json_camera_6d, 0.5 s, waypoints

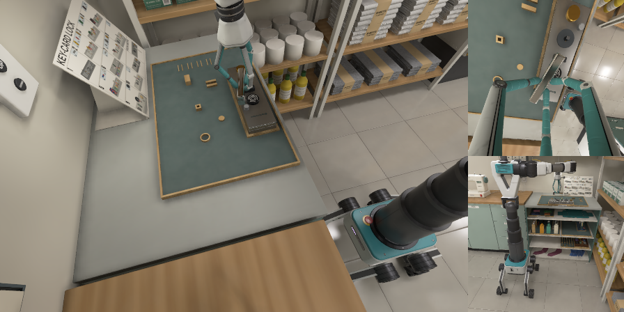R 27 -214 688, 16 50 85, 99 -6 -15, 21, tips 0 -21 199, 13 8 199, -13 8 199. Base. Camera 1466, -7 -53 -84
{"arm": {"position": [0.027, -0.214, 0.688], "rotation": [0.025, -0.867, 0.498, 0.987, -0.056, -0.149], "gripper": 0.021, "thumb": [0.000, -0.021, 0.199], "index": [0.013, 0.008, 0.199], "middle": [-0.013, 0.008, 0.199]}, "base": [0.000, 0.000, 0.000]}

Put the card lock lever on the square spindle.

{"arm": {"position": [0.063, -0.287, 0.736], "rotation": [0.800, -0.559, 0.218, 0.587, 0.655, -0.476], "gripper": 0.007, "thumb": [0.000, -0.013, 0.197], "index": [0.012, 0.004, 0.198], "middle": [-0.011, 0.003, 0.198]}, "base": [0.000, 0.000, 0.000]}
